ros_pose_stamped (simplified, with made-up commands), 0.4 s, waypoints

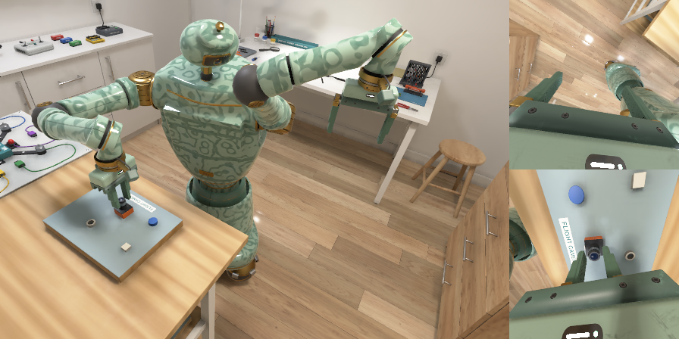R 523 -102 78, 1 1 -100, 99 -16 1, 31. L 338 459 328, 0 0 -100, 0 -100 0, 110. Base. Camera 1012 351 694, -76 -14 -63, -26 96 9
right_pose: {position: {x: 0.5227, y: -0.1017, z: 0.0784}, orientation: {x: -0.762, y: -0.648, z: -0.006, w: 0.000}}
right_gripper: {position: 0.0305}
left_pose: {position: {x: 0.3378, y: 0.4595, z: 0.3280}, orientation: {x: -1.000, y: 0.000, z: 0.000, w: 0.001}}
left_gripper: {position: 0.1100}
base: {forward: 0.0000, left: 0.0000, turn_left: 0.000}

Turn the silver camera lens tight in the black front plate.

right_pose: {position: {x: 0.5228, y: -0.1022, z: 0.0777}, orientation: {x: -0.361, y: -0.933, z: -0.003, w: -0.002}}
left_pose: {position: {x: 0.3379, y: 0.4594, z: 0.3279}, orientation: {x: -1.000, y: 0.000, z: 0.000, w: 0.001}}
base: {forward: 0.0001, left: 0.0001, turn_left: 0.001}
